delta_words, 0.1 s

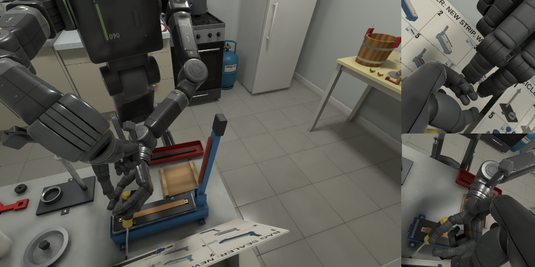R -193 385 262, -2 98 -21, -2 21 98, 58, tips 15 10 125, 24 83 125, 7 83 125, -10 40 66, -21 39 60. L -212 461 237, -56 18 -81, -82 0 57, 9, tips 15 -35 124, 23 -58 126, 6 -59 125, -10 -40 66, -21 -39 60. Base. Camera 659, -1 68 74, 100 1 0

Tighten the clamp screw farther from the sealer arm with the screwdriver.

R left 1 up 1 ccw 10 tipleft 1 open 1t500500500i500500501m500500500r500500500l500500500 L right 0 close 1t500501501i500500500m500500500r500500499l500500500 B500500500
